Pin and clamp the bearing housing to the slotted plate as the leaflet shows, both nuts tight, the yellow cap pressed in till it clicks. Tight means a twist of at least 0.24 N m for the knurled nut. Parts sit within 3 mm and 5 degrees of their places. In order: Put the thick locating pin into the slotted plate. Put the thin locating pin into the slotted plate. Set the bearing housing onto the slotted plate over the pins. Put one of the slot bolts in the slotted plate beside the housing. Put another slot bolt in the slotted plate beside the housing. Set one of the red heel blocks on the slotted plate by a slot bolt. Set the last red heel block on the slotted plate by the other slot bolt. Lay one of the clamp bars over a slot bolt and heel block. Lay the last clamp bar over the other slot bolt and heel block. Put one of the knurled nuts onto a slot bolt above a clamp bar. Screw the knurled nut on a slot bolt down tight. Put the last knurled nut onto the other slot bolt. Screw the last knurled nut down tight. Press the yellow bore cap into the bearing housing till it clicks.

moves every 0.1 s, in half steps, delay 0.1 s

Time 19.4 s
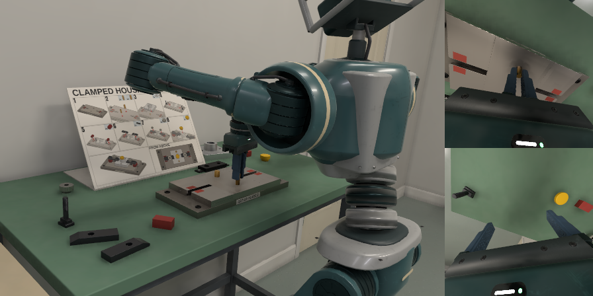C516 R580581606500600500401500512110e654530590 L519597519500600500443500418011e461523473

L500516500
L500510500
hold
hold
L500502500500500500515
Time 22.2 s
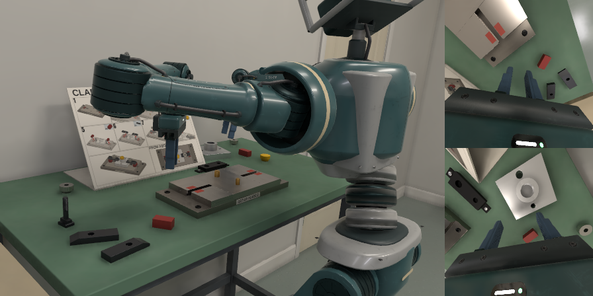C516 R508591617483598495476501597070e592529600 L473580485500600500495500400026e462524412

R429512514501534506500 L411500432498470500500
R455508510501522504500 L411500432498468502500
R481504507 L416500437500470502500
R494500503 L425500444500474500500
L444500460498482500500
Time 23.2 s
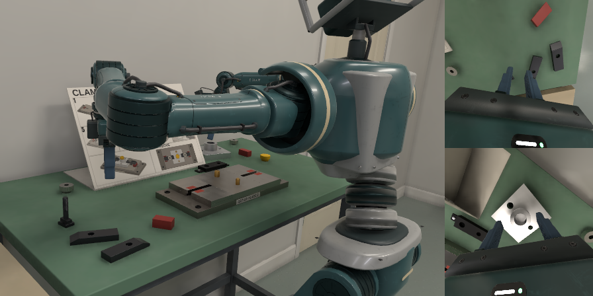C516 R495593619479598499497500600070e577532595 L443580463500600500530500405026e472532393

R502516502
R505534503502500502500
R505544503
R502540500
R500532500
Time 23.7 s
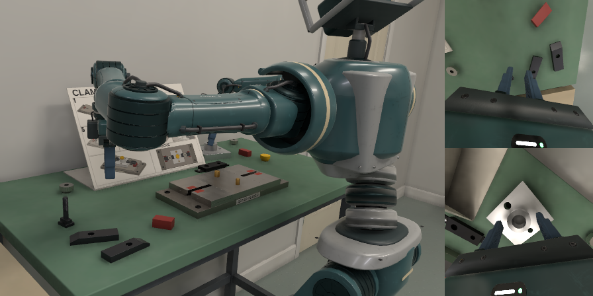C516 R495600620478598500497499600070e578535595 L443580463500600500530500404026e472532393

R500524500
R500514500
R500504500
hold
R500498500500500500468
hold
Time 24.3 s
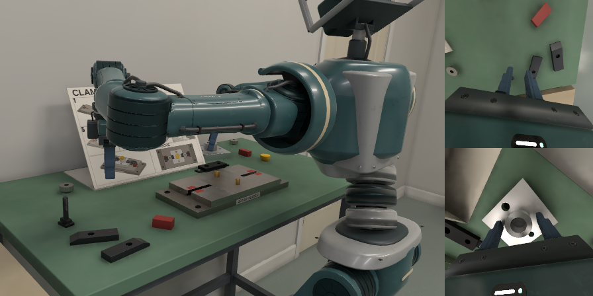C516 R495604620478598500497499600070e577537595 L443580463500600500530500404026e472532393

R500500500
hold
hold
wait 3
R500488500500502500500
R503472495
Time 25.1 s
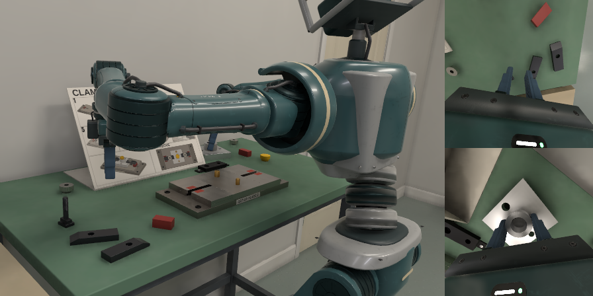C516 R495604620478598500497499600049e577537595 L443580463500600500530500404026e472532393

R509442478500508500500
R518418459500518500500
R531414437500526500500
R539428420500534500500
R541452407500538500500
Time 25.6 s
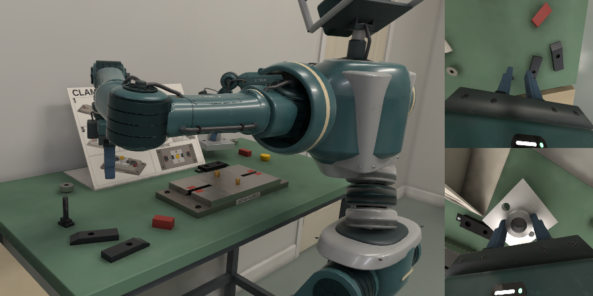C516 R499591612479598503509499600049e585529598 L443580463500600500530500404026e472532393

R543474403498540500500e533464505
R540488401498540500500e525472503
R539492404500538502500e510476499
R536494400500538500500e495478495
R534494400498540500500e485482492
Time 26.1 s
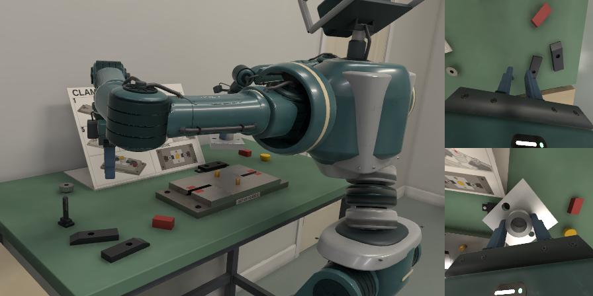C516 R509585587480598510543500590049e593520600 L443580463500600500530500404026e472532393

R530496397498540500500e472482488
R526496397500540500500e457482482
R522496398500540500500e446480475
R517494394500540500500e435478467
R510494398500540500500
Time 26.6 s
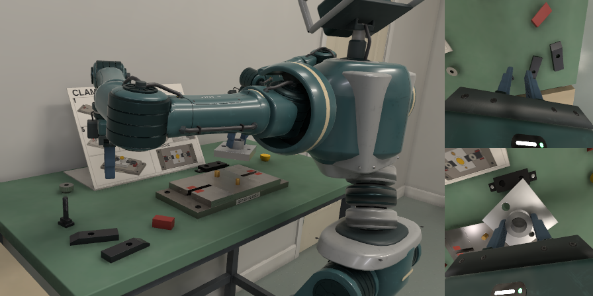C516 R516585560485598515573500569049e584516596 L443580463500600500530500404026e472532393

R499494397500540500500
R485496397500538500500
R472498405500538500500
R467502424498532502500
R468508448498524502500
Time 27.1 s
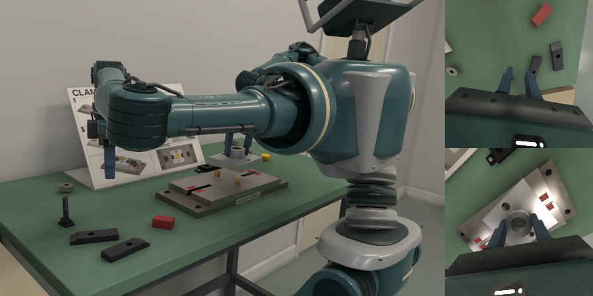C516 R514585534492598520592500539049e562513582 L443580463500600500530500404026e472532393

R480514475
R491514491500504500500
R498508498
hold
hold
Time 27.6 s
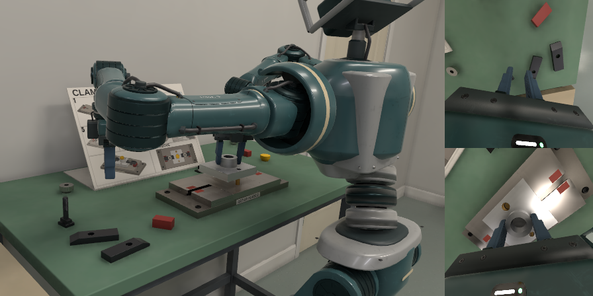C516 R510589526494598520596501528049e555516575 L443580463500600500530500404026e472532393

hold
R500496498
R500500498
R500504498
R502506500
R502510500500502500500
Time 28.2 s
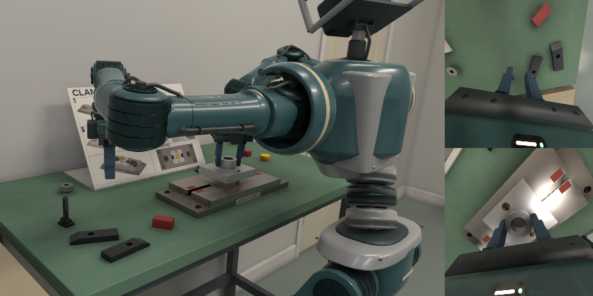C516 R509590526493598520596501528049e554516575 L443580463500600500530500404026e472532393

R502514500
R500516500
R500512498
R500504498
hold
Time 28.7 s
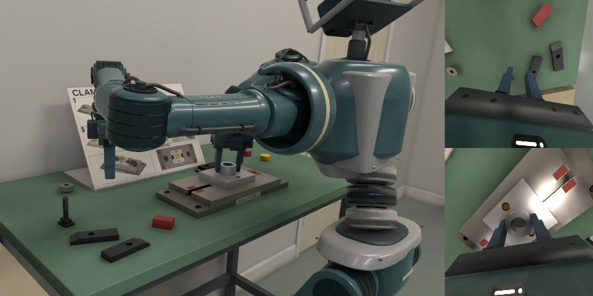C516 R509594526494598520596500527049e554519575 L443580463500600500530500404026e472532393

hold
R500504500500500500515
hold
hold
hold
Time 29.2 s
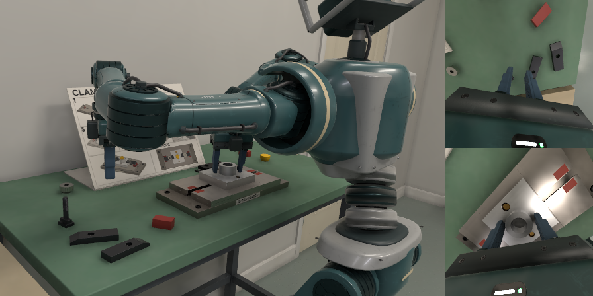C516 R509595526494598520596500527064e553519575 L443580463500600500530500404026e472532393

R502500500
hold
hold
hold
R500490500
R500476500
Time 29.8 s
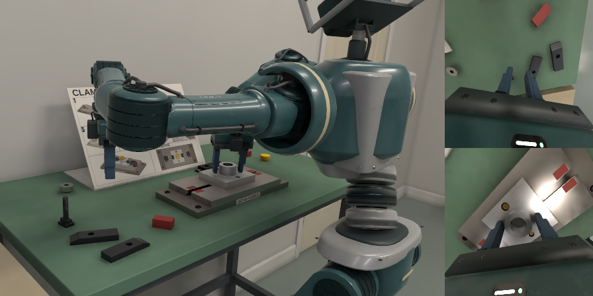C516 R510595526494598520596500527064e553519575 L443580463500600500530500404026e472532393

R500460502
R505454505
R518462516498504500500
R533478530496508499500
R553492547492514497500
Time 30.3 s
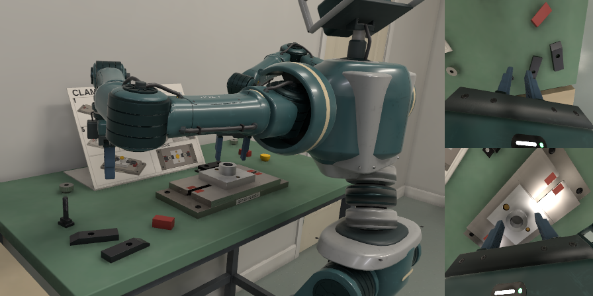C516 R512585528494598519597501525064e556514577 L443580463500600500530500404026e472532393

R569498559490518497468
R582502565490520497500e595498569
R586502566490520497500
R586500564490520497500
R588500562490522497500
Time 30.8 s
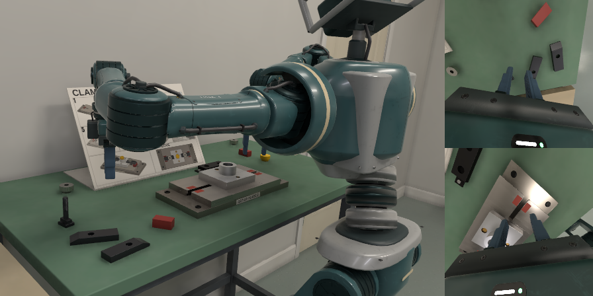C516 R531585544498599511600501509041e578514592 L443580463500600500530500404026e472532393

R589502560490522499500
R591502558490520499500
R593500555490520499500e645518513
R593500553490522499500e649520499
R594500549490522499500
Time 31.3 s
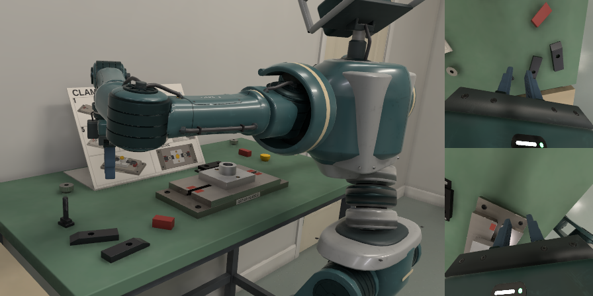C516 R556585559499600501599501490032e613519602 L443580463500600500530500404026e472532393

R594500547490520499500
R593500545490520501500
R595500545490522501500
R599502542490522501500
R597504543490520501500
